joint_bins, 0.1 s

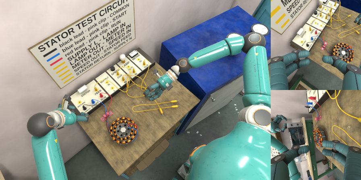R joints 119 85 -101 119 -7 20 -84, 497 -63 120, 19 89 -40, -10 -39 -92, 29, tips 0 -24 130, 12 22 130, -12 22 131. L joints 115 71 -60 73 -68 84 -125, 637 214 216, 23 -46 -86, -92 -39 -4, 29, tips 0 24 130, 12 -23 131, -12 -22 131. Torso joints 386. Base. Camera 253 241 942, 34 -32 -88, -73 -68 -3

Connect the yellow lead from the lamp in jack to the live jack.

147 124 111 126 116 143 154 59 128 128 128 128 128 128 128 128 128 128 128 128 128 128 128 128 60 128 128 128 128 128 128 128 128 128 128 128 128 128
